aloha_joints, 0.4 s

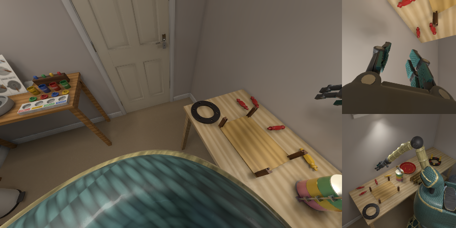R joints 161 3 -8 121 -49 8 42, 771 -301 361, 72 0 -70, -1 100 0, 50. Torso joints 682. Base. Head 35 52. Camera 112 43 683, 50 35 -79, 57 -82 0
[2.808, 0.048, -0.140, 2.111, -0.847, 0.148, 0.728, 0.44, 0.682, 0.000, 0.000, 0.000, 0.610, 0.908]

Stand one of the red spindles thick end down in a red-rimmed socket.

[2.810, 0.052, -0.143, 2.112, -0.849, 0.150, 0.726, 0.44, 0.682, 0.000, 0.000, 0.144, 0.610, 0.907]
